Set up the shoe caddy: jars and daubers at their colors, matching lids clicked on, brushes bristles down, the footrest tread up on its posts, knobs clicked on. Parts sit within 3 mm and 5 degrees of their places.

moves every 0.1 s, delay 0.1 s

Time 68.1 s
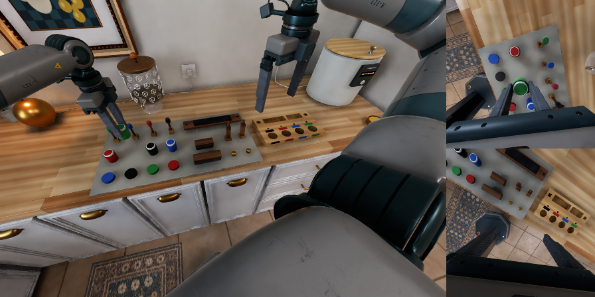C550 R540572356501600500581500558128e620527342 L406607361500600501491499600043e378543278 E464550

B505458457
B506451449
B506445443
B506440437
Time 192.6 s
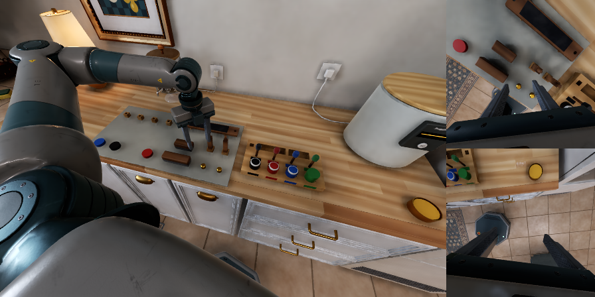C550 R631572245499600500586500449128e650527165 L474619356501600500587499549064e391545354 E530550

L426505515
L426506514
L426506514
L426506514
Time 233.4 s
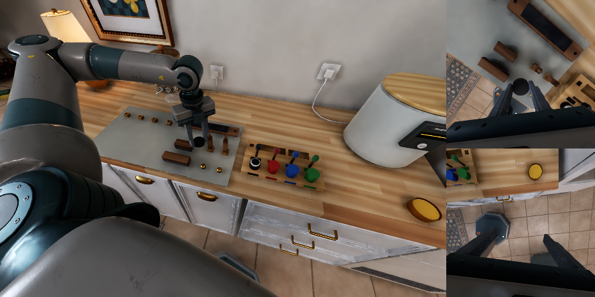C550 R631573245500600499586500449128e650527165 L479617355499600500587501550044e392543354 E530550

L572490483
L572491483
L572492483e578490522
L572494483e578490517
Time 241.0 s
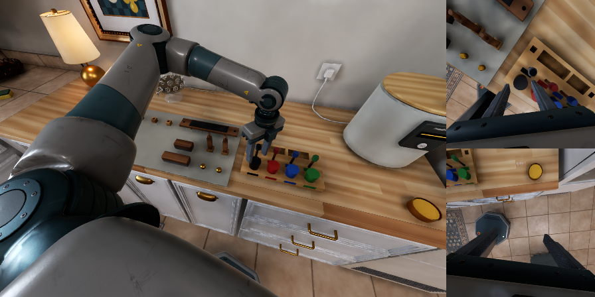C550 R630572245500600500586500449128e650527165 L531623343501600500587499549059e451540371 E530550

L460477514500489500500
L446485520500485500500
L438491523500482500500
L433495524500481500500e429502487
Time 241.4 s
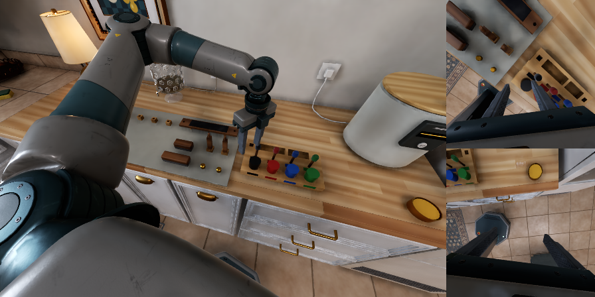C550 R630572245499600500586500449128e649527165 L521614347501600500582499558059e439535370 E530550

L432497524500480500500e428503483
L432498524500480501500e429506480
L432499524500480501500e430507476
L432501525500480501500
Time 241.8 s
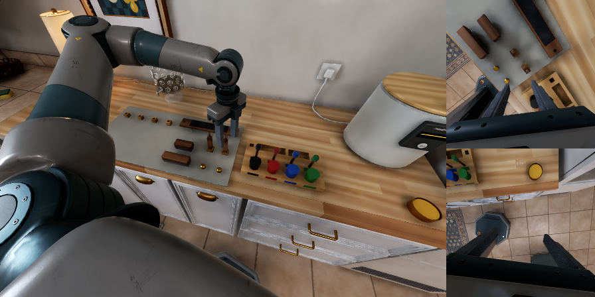C550 R630572245499600500586500449128e650527165 L501613355501600500568499574059e416536365 E530550

L432504525500480501500
L433509524500481501500
L434515523500481501500
L437523522500482500500
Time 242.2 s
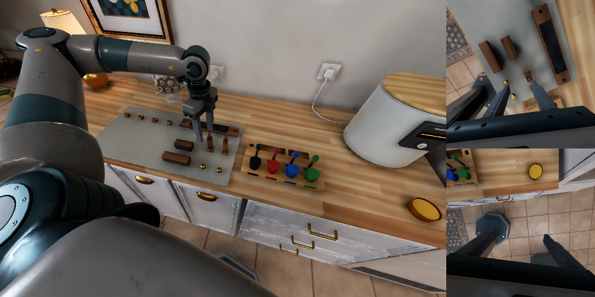C550 R630573245499600500586500449128e650527165 L480615363501600500550499587059e395540356 E530550

L441530521500483500500
L451535518500486500500
L462536513501489501500
L476531508e489508490
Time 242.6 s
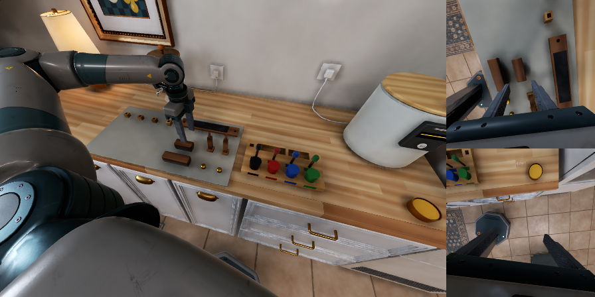C550 R631572245500600500586500449128e650527165 L461623371501600500533500594059e380547345 E530550

L487524504e497504497
L495514501
L498507499500499500500
hold
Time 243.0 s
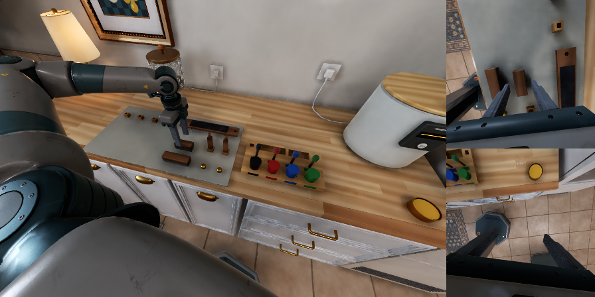C550 R631572245500600500586500449128e650527165 L455632373500600500527500596059e377549343 E530550

L499500499
hold
hold
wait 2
L501499499
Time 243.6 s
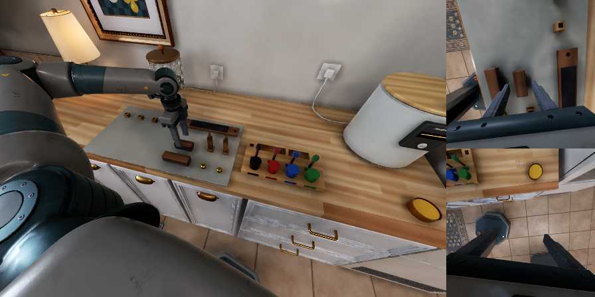C550 R631572245500600500586500449128e650527165 L455633373500600500527500596059e376549343 E530550

hold
hold
hold
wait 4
L499506498500500500495
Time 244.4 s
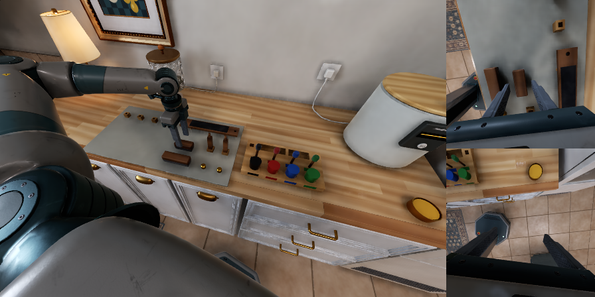C550 R631572245500600500586500449128e650527165 L455633373500600500527500596059e377549343 E530550

L499514498
L499519498
L500519499
L500513499
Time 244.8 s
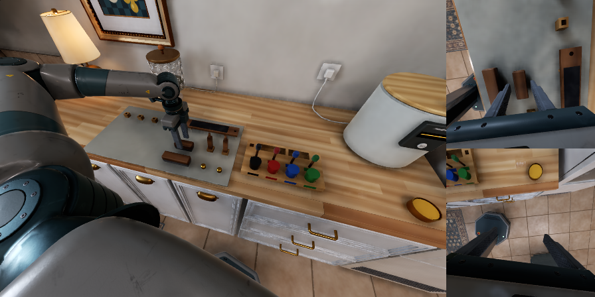C550 R631572245500600500586500449128e650527165 L455637373500600500527500596054e377550343 E530550

hold
hold
hold
hold
L499499499500500500460
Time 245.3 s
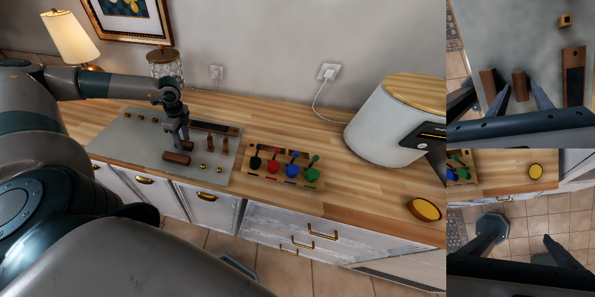C550 R631572245500600500586500449128e650527165 L455639373500600500527500596054e377551344 E530550

L499500499500500500460
L499499499500500500463
hold
L500496499
L500489499
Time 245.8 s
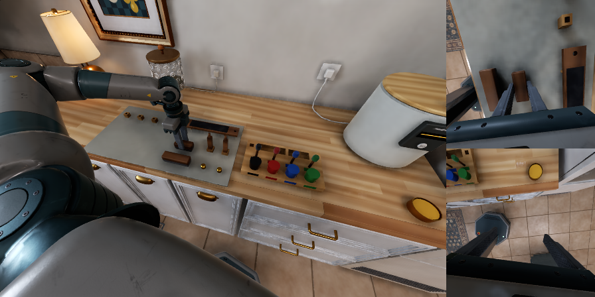C550 R631572245500600500586500449128e650527165 L455639372500600500527500596035e377551344 E530550

L500476500
L500463500
L505451499
L514444497e509483507
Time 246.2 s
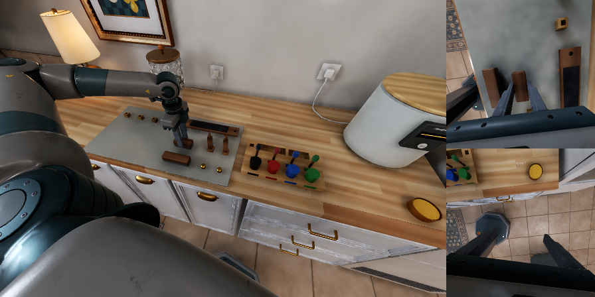C550 R631572245500600499586500449128e650527165 L455634373500600500527500596035e377550343 E530550

L528443496e519478516
L541447494e532475525
L553456493e544475532
L562465492e552476535
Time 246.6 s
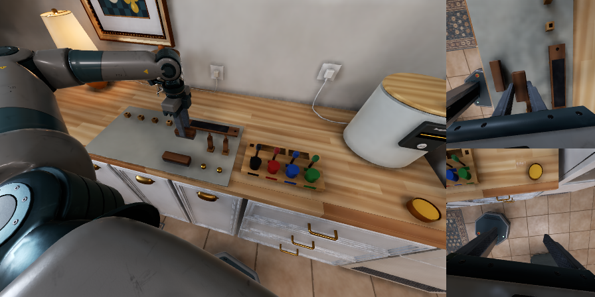C550 R631573245500600500586500449128e650527165 L462617372500600500527499596035e381544346 E530550

L567475491e560478536
L570483490e564480534
L571490490e566483531
L572494490
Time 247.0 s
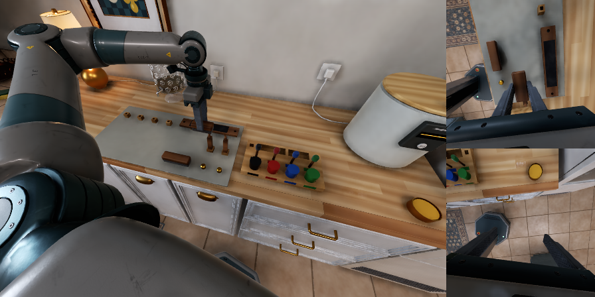C550 R631572245500600499586500449128e650527165 L485607369499600500527500596035e404535360 E530550

L572497491
L573499491
L572500490
L573500490e574493513
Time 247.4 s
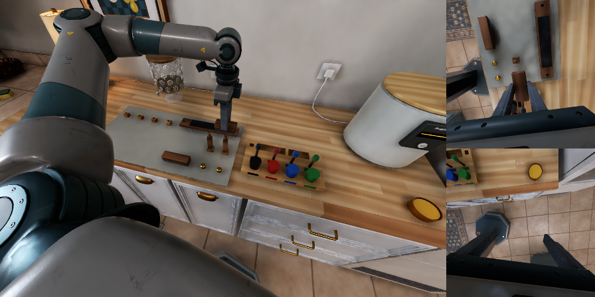C550 R630572245500600500586500449128e650527165 L505606367499600500527500596035e420532365 E530550

L572499490
L572499490
L572499491
L572499491
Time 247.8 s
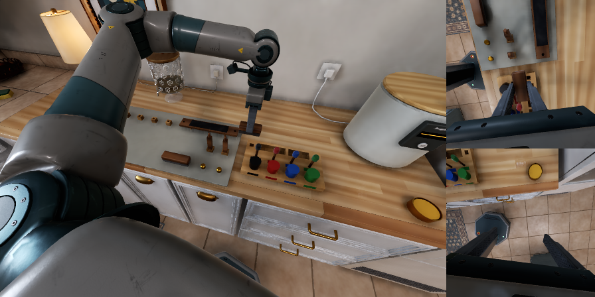C550 R630572245500600499586500449128e650527165 L528606364499600500527501596035e444530369 E530550

L572499491
L571500491
L571500491e572502486
L571501491
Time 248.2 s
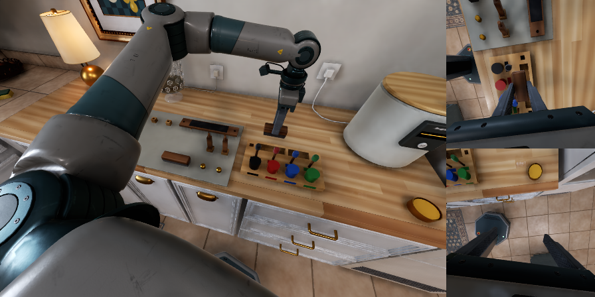C550 R630572245500600500586500449128e649527165 L551606361499600499527501596035e467531368 E530550

L566503492
L559508493
L545511495
L528514497
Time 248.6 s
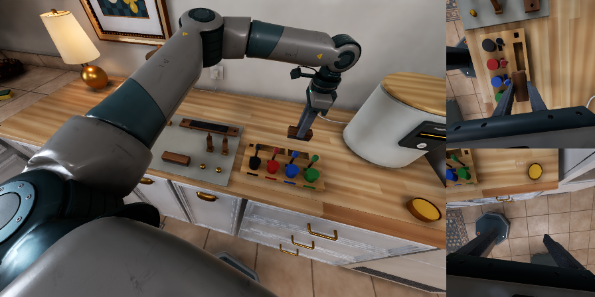C550 R630573245500600500586500449128e649527165 L573608358499600499527501596035e488533362 E530550

L513512499
hold
L500503500
hold
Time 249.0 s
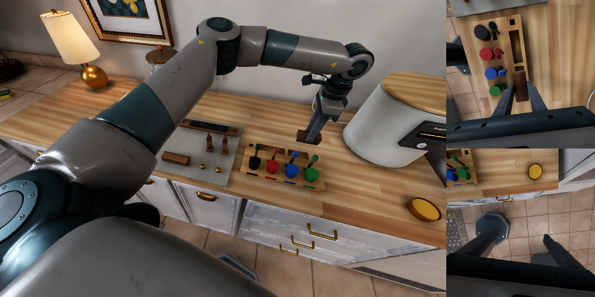C550 R630573245500600500586500449128e649527165 L581612357500600500527500596035e495536359 E530550

hold
hold
hold
hold
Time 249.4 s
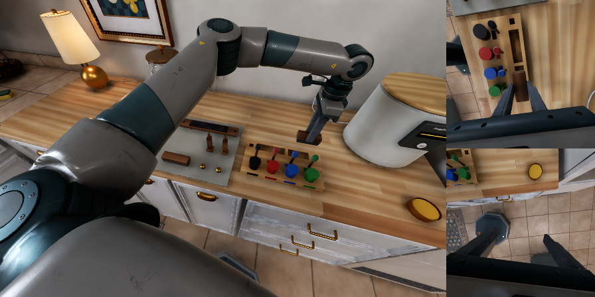C550 R630573245500600500586500449128e649527165 L581612357500600500527500596035e496536359 E530550

L497499500
L496498500
hold
hold
hold
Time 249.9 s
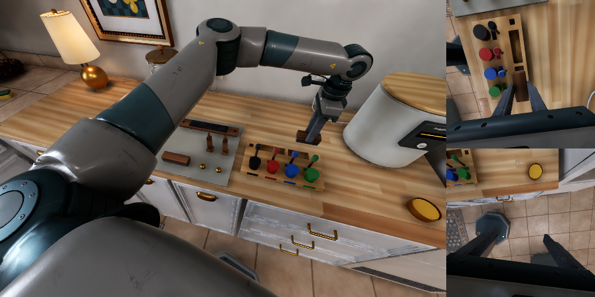C550 R630573245500600500586500449128e649527165 L581612357500600500527500596035e495536359 E530550

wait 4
L498507499
L498517499
L498532499
L498543500
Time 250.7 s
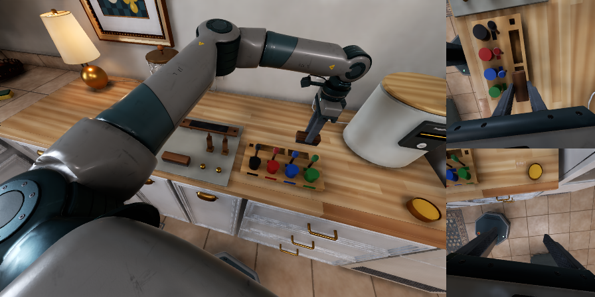C550 R630573245500600500586500449128e649527165 L580615357500600500527500596035e495539360 E530550

L498548500
L498546500
L499538499
L499530499
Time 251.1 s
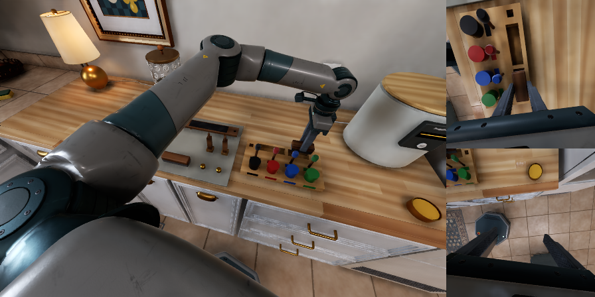C550 R630573245500600500586500449128e649527165 L580630357500600500527500596035e496547360 E530550

L498523499
L498518499
L498512499
hold
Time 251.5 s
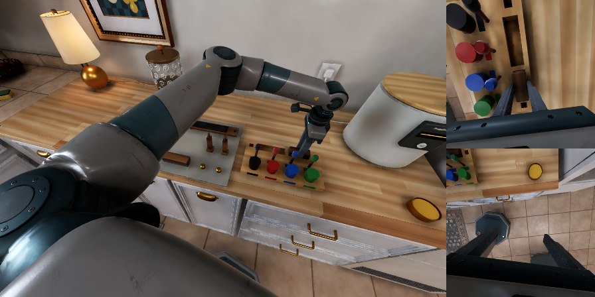C550 R630573245500600500586500449128e649527165 L580637357500600500527500596035e497551360 E530550

hold
hold
L499501499500500500519
hold
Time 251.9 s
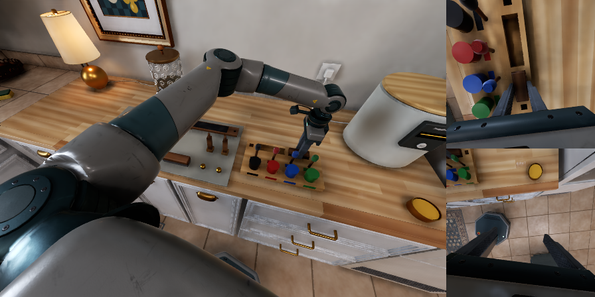C550 R630573245500600500586500449128e649527165 L580639358500600500527500596035e497552360 E530550

hold
hold
L498494500
L498487500
L499474500
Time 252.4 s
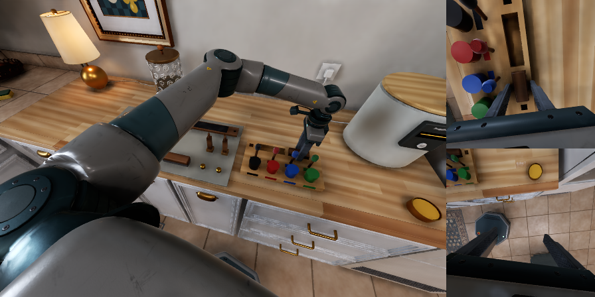C550 R630573245500600500586500449128e649527165 L580639357500600500527500596054e497552360 E530550

L499462500
L498454500e499471499
L495454499e496472500
L485459499
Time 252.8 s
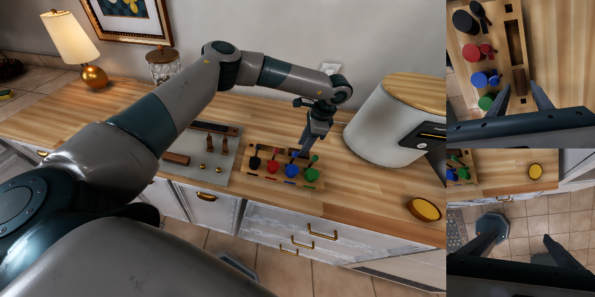C550 R630573245500600500586500449128e649527165 L580629357500600500527500596054e496546360 E530550

L471467499
L454476498
L439483498
L429489498
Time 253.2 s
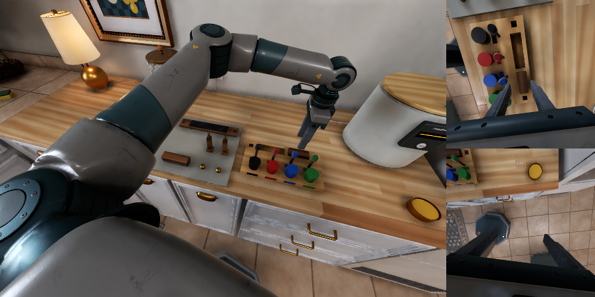C550 R630573245499600500586500449128e649527165 L574618357500600500527499596054e488539363 E530550

L425493498
L423495497e430494513
L423496496e431494509
L423496496e431494505
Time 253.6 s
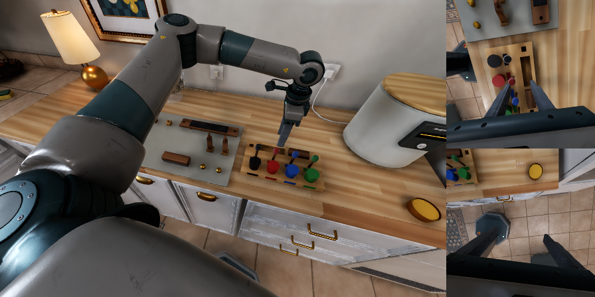C550 R630573245499600500586500449128e650527165 L552615357501600501527499596054e468535368 E530550

L423496497
L422497497
L422497498
L423498497
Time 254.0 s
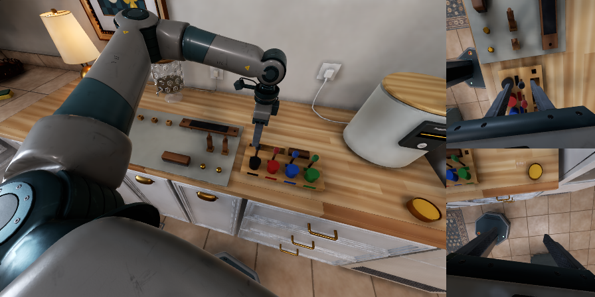C550 R630572245499600500586500449128e649527165 L528614356501600501527499596054e444533370 E530550

L423498497e425504486
L423501497e425504481
L423504497
L424509497
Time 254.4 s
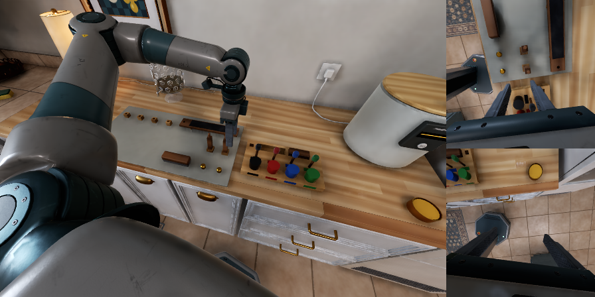C550 R630572245499600500586500449128e650527165 L504613356501600501527499596054e420535366 E530550

L425513497
L425516497
L425519497
L426520497
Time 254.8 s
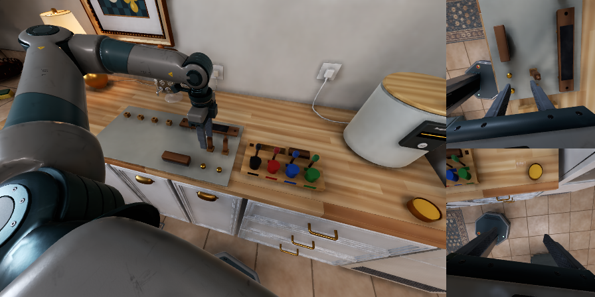C550 R631572245499600500586500449128e650527165 L481617355501600500527500596054e396540356 E530550

L428521496
L433523496
L441525497
L454525497
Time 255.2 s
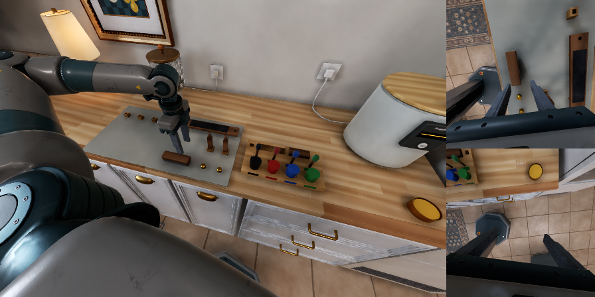C550 R631572245500600500586500449128e650527165 L456624355501600500527500596054e370549337 E530550

L471522498
L484517499
hold
hold
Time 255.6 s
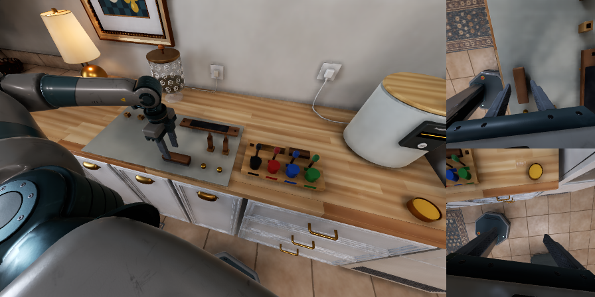C550 R631572245500600500586500449128e650526166 L447631354501600500527500596054e366552331 E530550

hold
hold
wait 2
L501500499
L502500499
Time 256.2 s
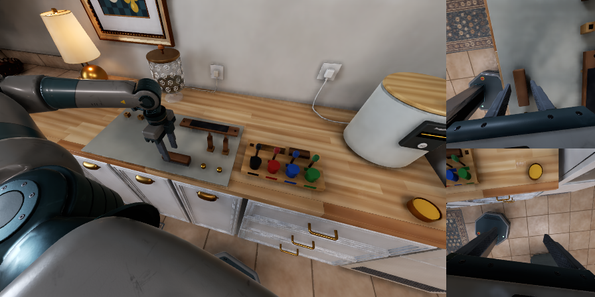C550 R631572245500600500586500449128e650526166 L446632354500600500527500596054e365552330 E530550

hold
hold
hold
hold
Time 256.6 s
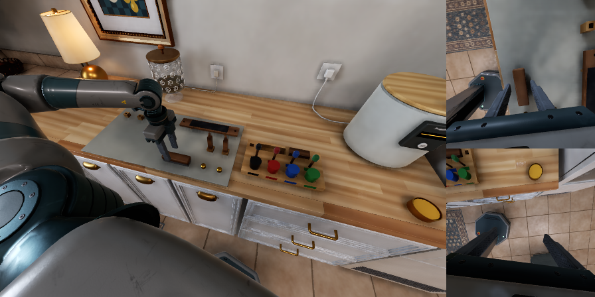C550 R631572245500600500586500449128e650526166 L446632354500600500527500596054e366552331 E530550

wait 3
L500506499
L500514499
L500519499
L499519499
L499513499
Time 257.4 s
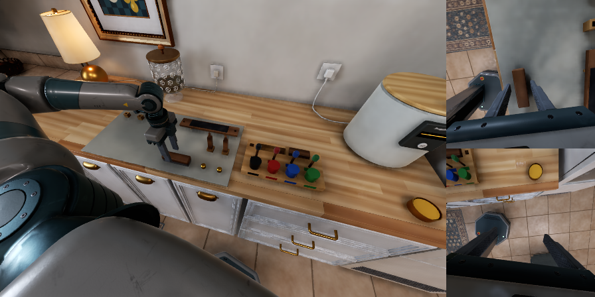C550 R631572245500600500586500449128e650526166 L446636354500600500527500596054e366553332 E530550

L499507499
hold
hold
hold
